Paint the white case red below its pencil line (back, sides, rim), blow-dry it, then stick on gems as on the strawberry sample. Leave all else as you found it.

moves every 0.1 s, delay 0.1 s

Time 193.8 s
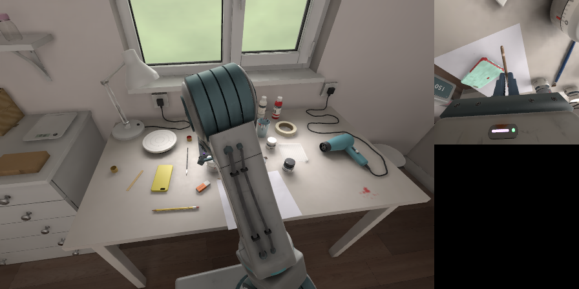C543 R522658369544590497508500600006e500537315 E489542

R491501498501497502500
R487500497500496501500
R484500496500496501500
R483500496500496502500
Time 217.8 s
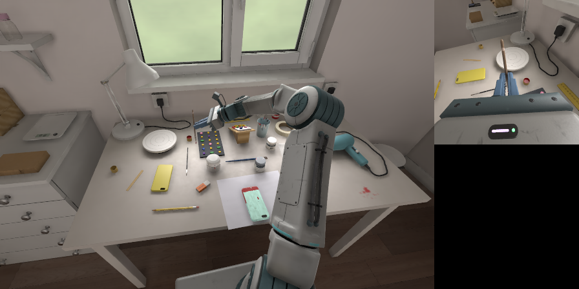C543 R476629423414549511512500599005e554560343 E489542

R496501507
R491501515
R485502526
R482502534
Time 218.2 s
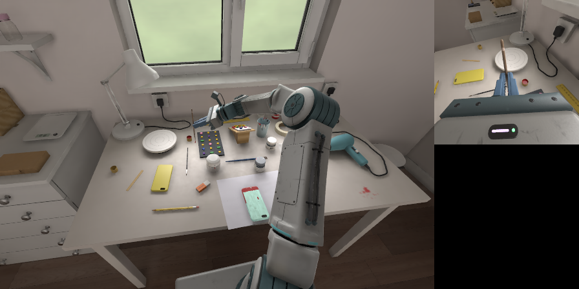C543 R474630425414549510512500599005e552562345 E489542

R481504536
R482506533
R488507522
R494508511
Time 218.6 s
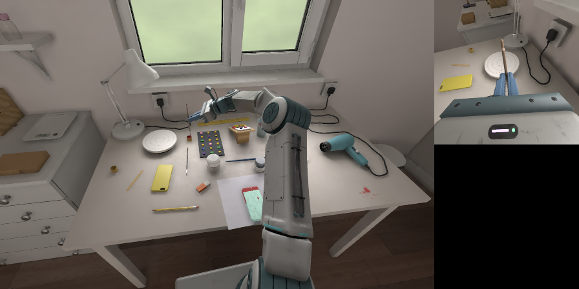C543 R467631439414550510512500599005e542573354 E489542

R499508503
R500508500
R500509500
R501508500
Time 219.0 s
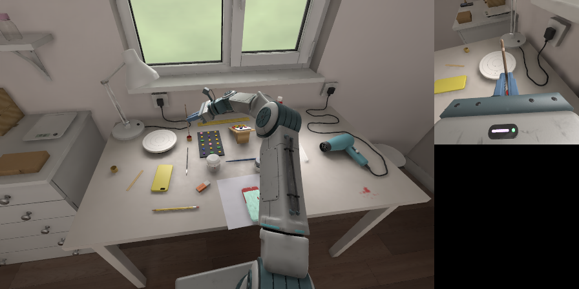C543 R465635442414549510512500599005e540577357 E489542

hold
R500501500
hold
hold
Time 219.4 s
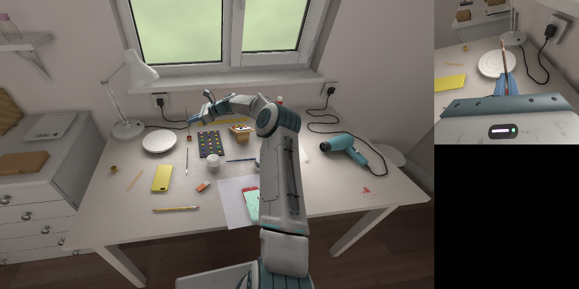C543 R465637442414549510512500599005e541578357 E489542

R500503500
R500507500
R500509500
R500508500
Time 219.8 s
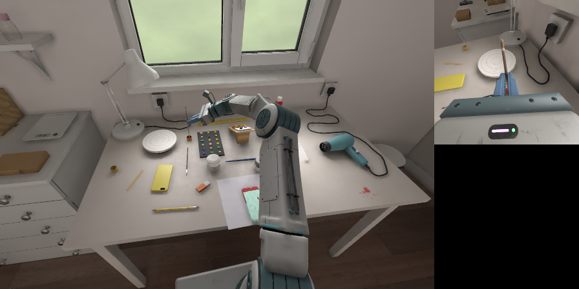C543 R465638442414549510512500599005e541579357 E489542

R500505500
hold
hold
hold
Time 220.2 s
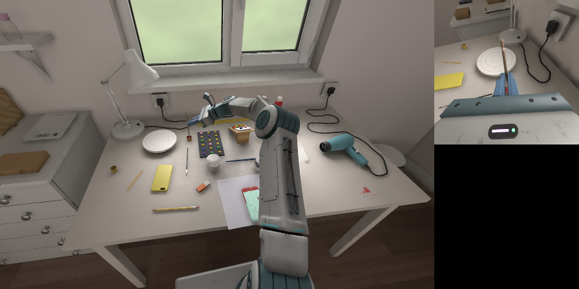C543 R465640442414549510512500599005e541580358 E489542

R500501500
R500502500
hold
R500503500
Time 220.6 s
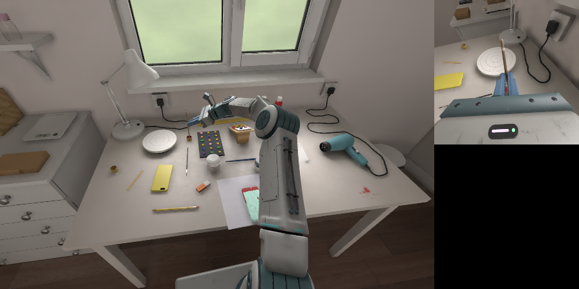C543 R465640442414549511512500599005e541580358 E489542

hold
hold
R500499500
R500494500
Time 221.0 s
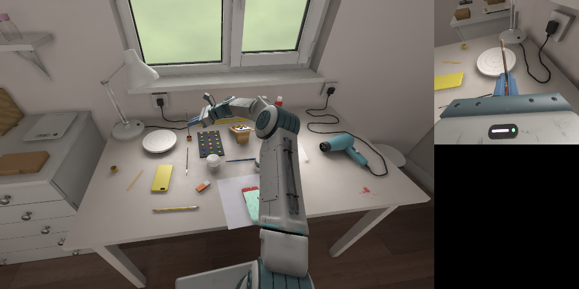C543 R465640442413549511512500599005e541580358 E489542

R500485499
R502478497500500499500
R508479489500499497500
R516483479499498493500
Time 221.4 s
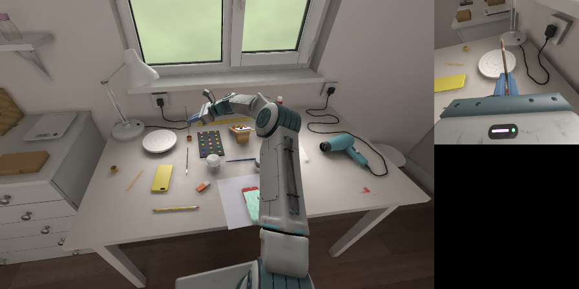C543 R465635442414550511512500599005e541577356 E489542

R524490468499497490500
R529495460499496487500
R532498457499496486500
R533498457499496485500
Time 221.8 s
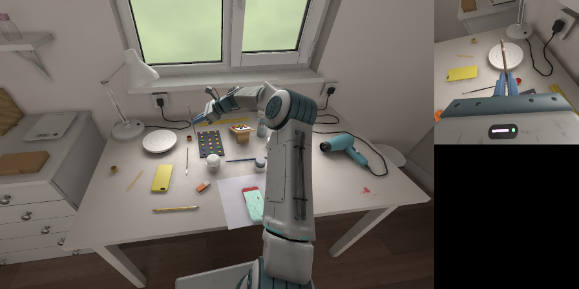C543 R476630428422563507508499600005e544557344 E489542

R533497457499496486500
R533497457499496486500e501468467
R533499457499495485500e499470467
R533501457499495485500
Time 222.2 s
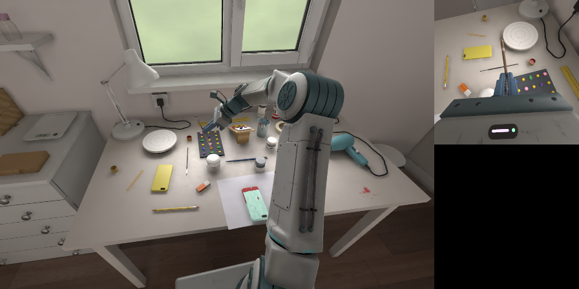C543 R490629410436577503503499600005e544543330 E489542

R533505457499496485500
R533510457499496486500
R534514458500496486500
R534515458500496485500
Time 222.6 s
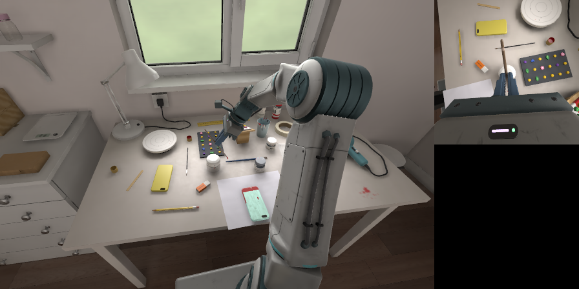C543 R502631394451587499498500600005e542536320 E489542

R534514458501496485500
R533514458501496485500
R534514458501496486500
R534514458501496486500
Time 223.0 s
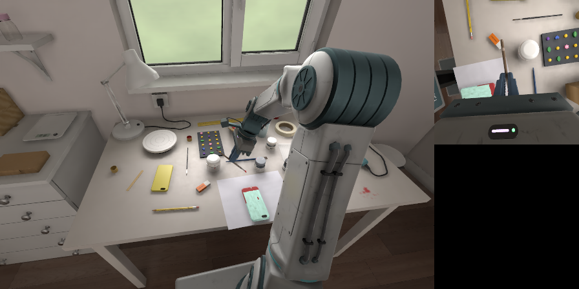C543 R516637376470595498492499600005e539529307 E489542

R534514459501496485500
R534514459501496485500
R533513460501496486500
R531512461502496487500
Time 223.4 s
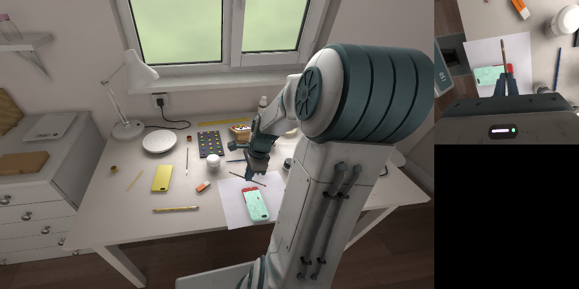C543 R530643359490600499486500599005e535525296 E489542

R525509469502497489500
R517506479501498492500
R509503490
hold
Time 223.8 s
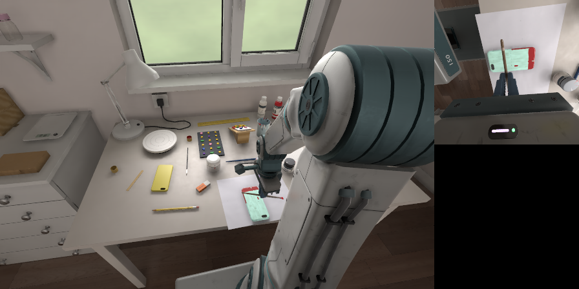C543 R541647346506600502482499598005e533523287 E489542

hold
hold
hold
hold
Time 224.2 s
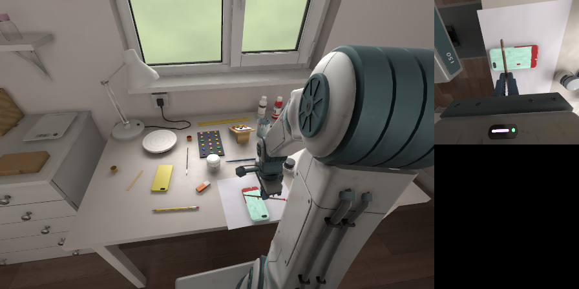C543 R541648345507600501482500598005e533523287 E489542

hold
R494502504500501498509
R487504508501501496500
R478507514501502494500
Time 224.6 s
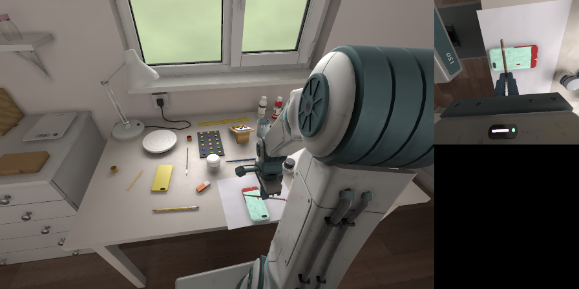C543 R540648346507600501482500598005e533523288 E489542

R472508519502502492509
R468510522502503491500
R467510521502503491509
R468511520501503491500e486512534
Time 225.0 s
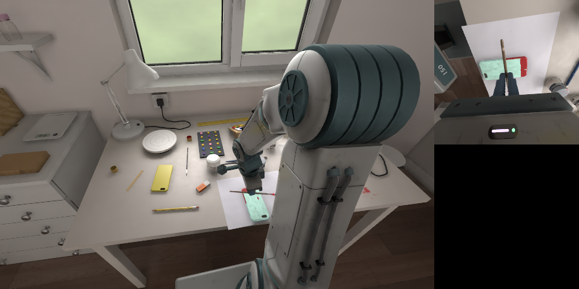C543 R528652354520598503486500599006e528526301 E489542

R472512518501502492500
R481512512501502495500
R490510505501501498500
R497507502
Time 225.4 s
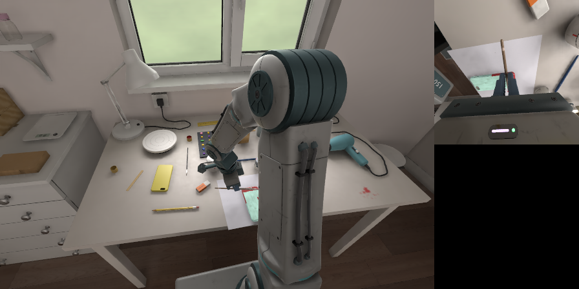C543 R518656360529596503489500599006e524530310 E489542

R500505501
R501503500500500501500
R500502499
R496501498500499502500
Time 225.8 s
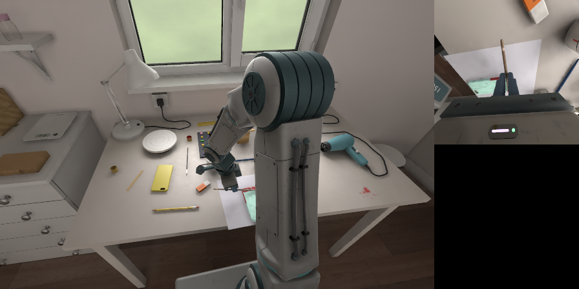C543 R517659360529596504489500599006e523531312 E489542

R491500496499497502500
R487500494499496501500
R485500493500495501500
R484500492500495502500
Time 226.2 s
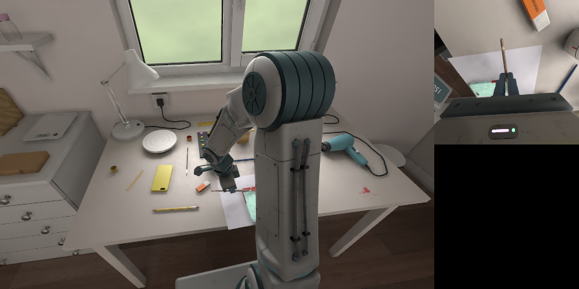C543 R514659359527596504485500599006e522531312 E489542

R484500492500495502500
R484500492499495501500
R484500493499495501500
R486500493500495501500
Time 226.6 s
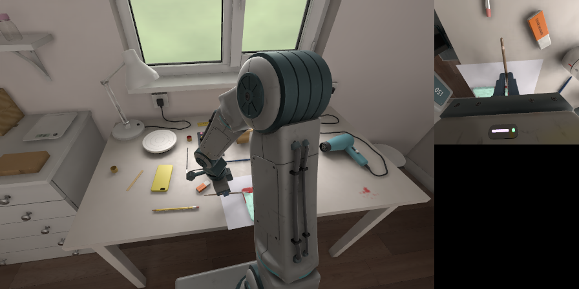C543 R507659355525597506477500597006e520530310 E489542

R488500494500496502500
R490500495500496502500
R492500496
R495497497500498500500
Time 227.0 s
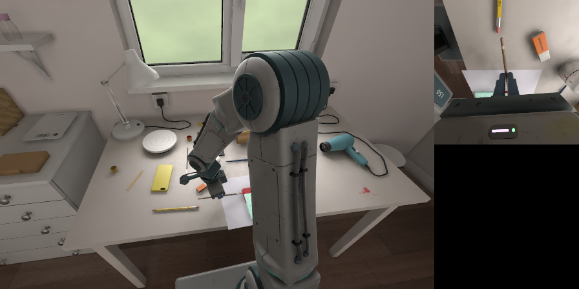C543 R502659353522597507472500596006e519530309 E489542

R499494499500500500500
R512493506500504500500
R525495512499508500500
R534498512499511500500
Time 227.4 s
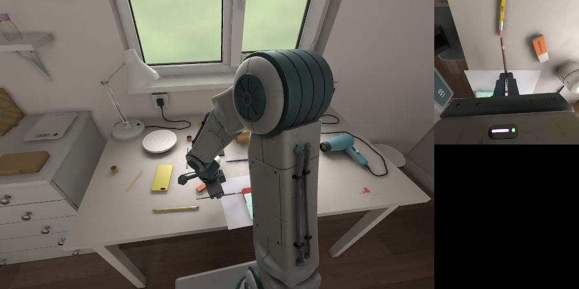C543 R503657353522597507473499596006e520529307 E489542

R536501510500512500500
R528503507501510500500e511502505
R517505506500506499500
R507505503500502500500
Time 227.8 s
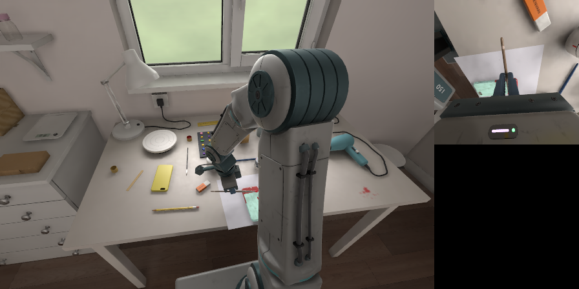C543 R516657358522597503488500599006e525529309 E489542

R501505501
R496503498500499501500
R491501496500497501500
R487500494500496502500
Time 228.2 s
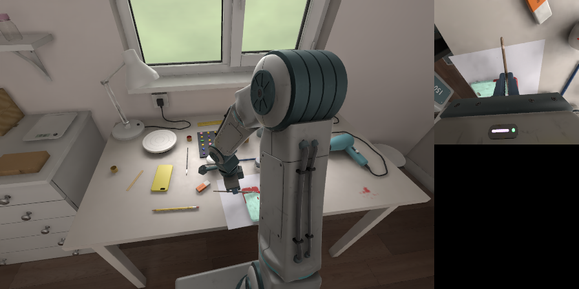C543 R517659358522598502489500599006e525530310 E489542

R485499492500495502500
R484500492500495502500
R484500492500494501500
R484500492499494501500
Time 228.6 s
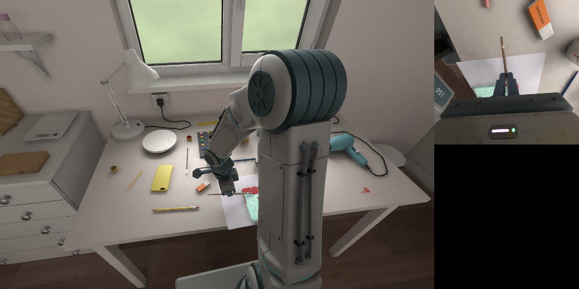C543 R511659355520598504483500598006e524529309 E489542

R484500492499495501500
R486500493500496501500
R488500494500496502500
R490500495500496502500
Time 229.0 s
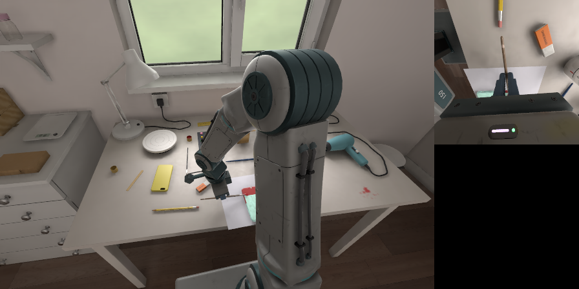C543 R504659352518598505475500597006e522529307 E489542

R492500496499497501500
R494497497
R497493499500499500500
R500487500
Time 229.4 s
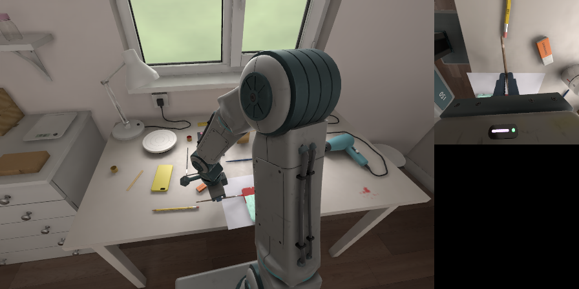C543 R501658350516599505471500596006e522528306 E489542

R500485500
R500490500
hold
hold
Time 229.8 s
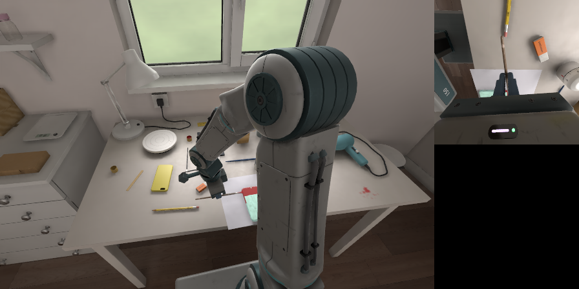C543 R501654350516599505471500596006e523527302 E489542

R498495507499501504490
R494489515498502508500
R490481526496504514500
R486476533495506519500
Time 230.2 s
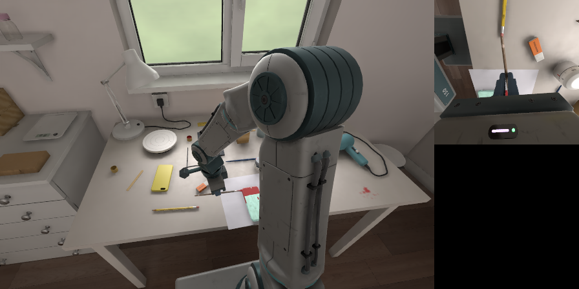C543 R499651354509600503473500596005e526527303 E489542

R485472539495507521500e523504513
R485471540495507522500
R484470540496507523500
R484470540497507523500
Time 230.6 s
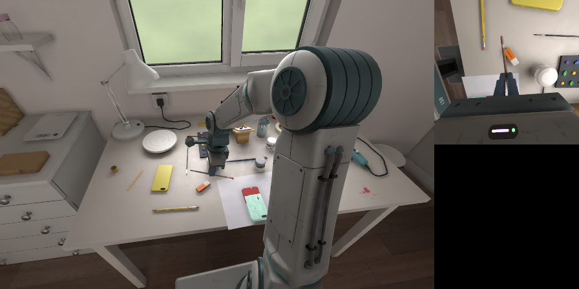C543 R494641368483599497481500598005e533528307 E489542

R484471541497507523500
R484474543497507523500
R484480546498507524500e528522531
R483485547499508526500e531528534
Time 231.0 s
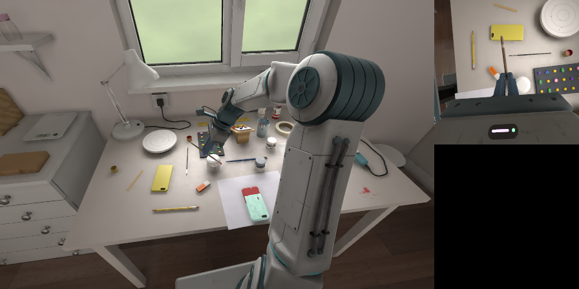C543 R487628385452588496491500600005e541534316 E489542

R484493548500508527500e532534537
R484500549500508526500e532541539
R484508549501509526500
R485514547501509525500
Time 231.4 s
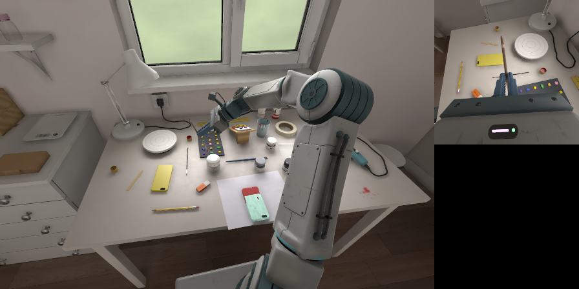C543 R480625408420561503503500600005e557553336 E489542

R488514537502507520500
R491511526502505514500
R495506512
R499502504500501502500
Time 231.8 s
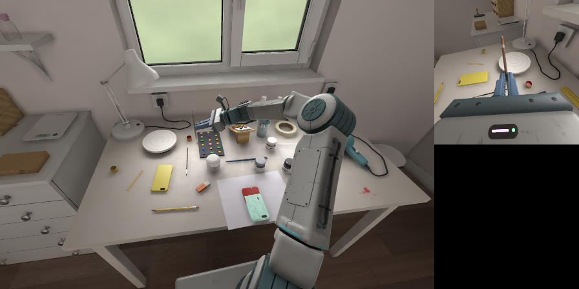C543 R476630422408538511512500599005e564568345 E489542

hold
hold
hold
hold
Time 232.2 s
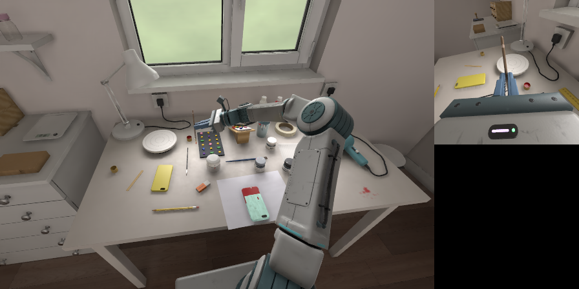C543 R476630423408537512513500599005e564568345 E489542

hold
R499500499
hold
hold
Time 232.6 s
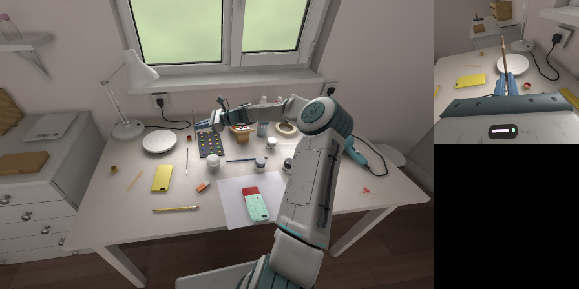C543 R475630422408538512512500599005e564568345 E489542

hold
R496501507
R491501515
R485502526
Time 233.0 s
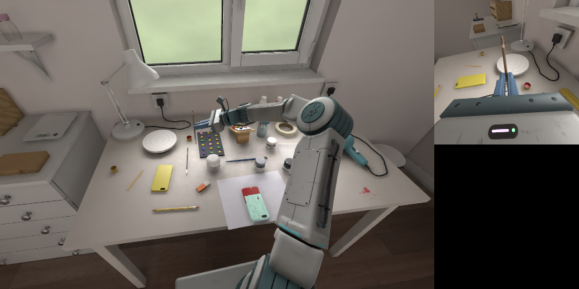C543 R475630423408538512512500599005e563568346 E489542

R481501534
R480504536
R482506532
R489507522
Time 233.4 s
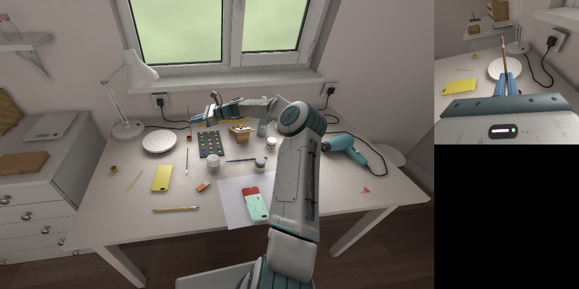C543 R468631436408538511512500599005e553576354 E489542

R495508511
R499508503
R499508501
R499508500
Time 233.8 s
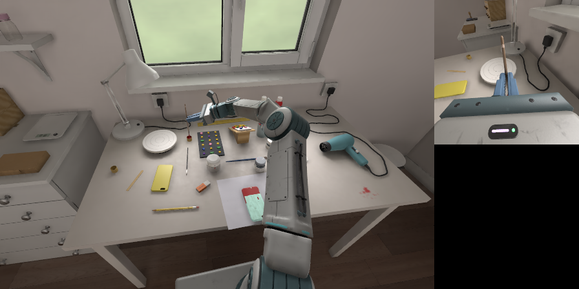C543 R465635442408538511512500599005e548583358 E489542

R500508500
hold
R500502500
hold
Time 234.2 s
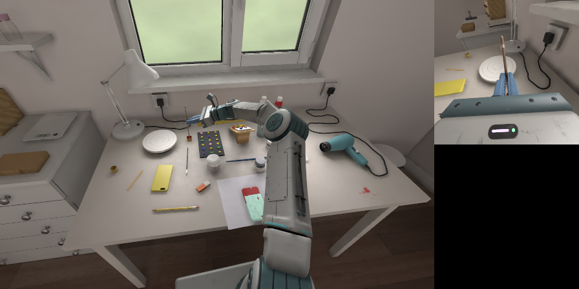C543 R465637442408538512512500599005e548584358 E489542

hold
R500503500
R500507500
R500509500
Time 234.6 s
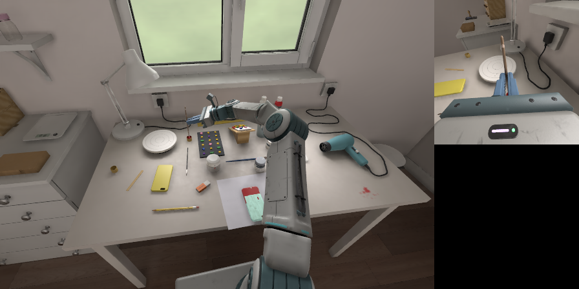C543 R464638442408538512512500599005e548584358 E489542

R500508500
hold
hold
hold
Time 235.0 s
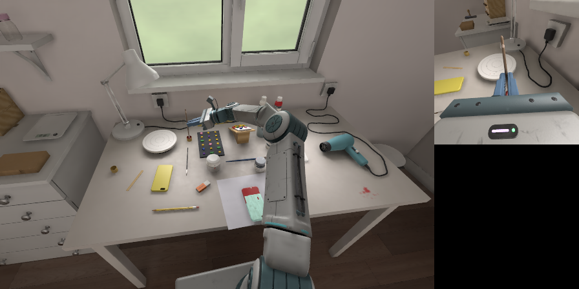C543 R464641442408538512512500599005e548586359 E489542

hold
hold
R501497500
R501492499
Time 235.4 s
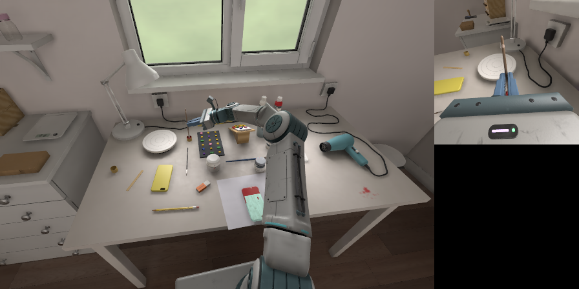C543 R464641442408537512512500599005e548586359 E489542

R501483499
R502478496500499499500
R509481488500499496500
R517487477499498492500
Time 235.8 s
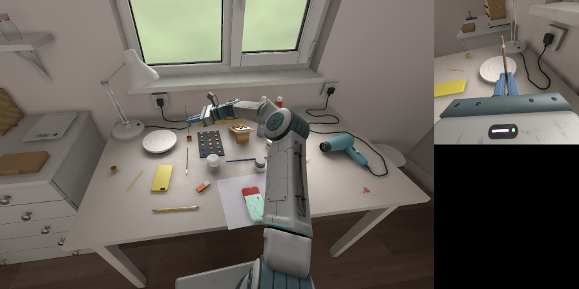C543 R465635441408538511512500599005e548582357 E489542

R525493467499497488500e512461477
R529497461498496485500e511458472
R531500457498496484500
R532500457499496484500
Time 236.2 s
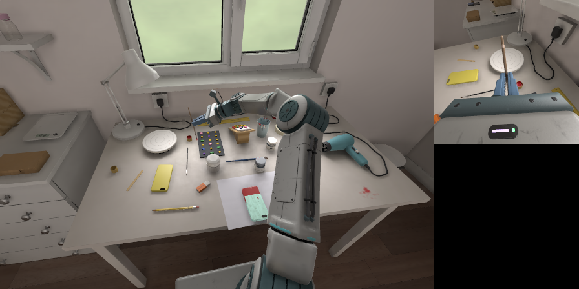C543 R476631427416554507508500600005e553562345 E489542

R532500457499495484500
R533500457499495484500
R533502457499496484500
R533504458499496484500
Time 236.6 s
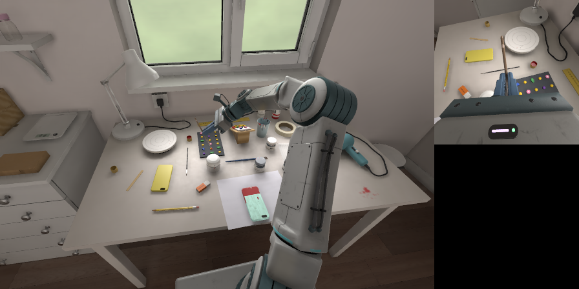C543 R488631411428570503503499600005e553550335 E489542

R533509458500496484500
R533512458500495484500
R534514458500496484500
R534515459500496484500e491481471
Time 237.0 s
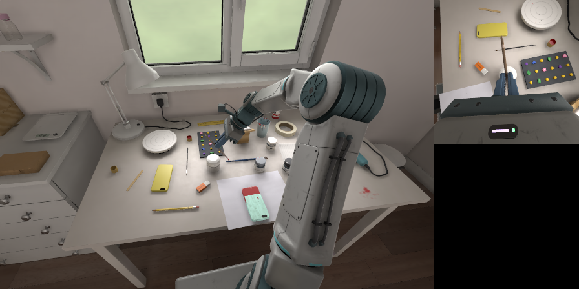C543 R501635393446584499498499600005e549538321 E489542

R533515458500496484500e491483472
R534514458501496484500
R534514459501496484500
R534514459501496484500
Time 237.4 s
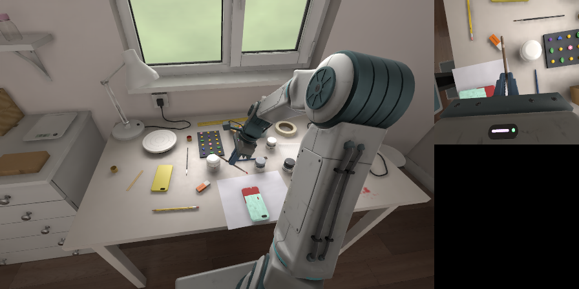C543 R516641376466594498492499600005e545531309 E489542

R534514459501496484500
R533514459502496484500
R533513460502496484500
R532512462502496485500
